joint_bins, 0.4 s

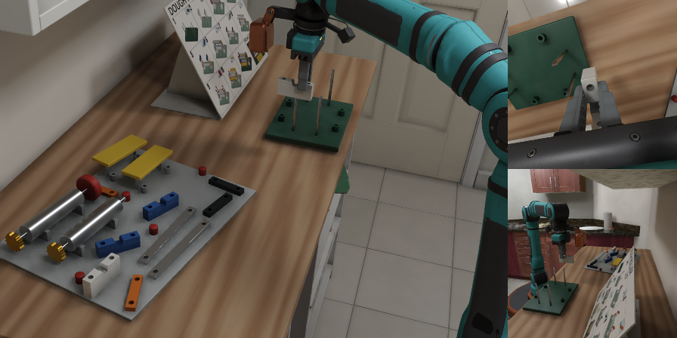R joints 28 2 88 0 90 -39, 608 -292 171, 0 0 -100, -19 98 0, 16. Camera 91 934 807, 38 -74 -55, -87 -49 6

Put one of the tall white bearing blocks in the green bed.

139 131 126 128 127 112 0
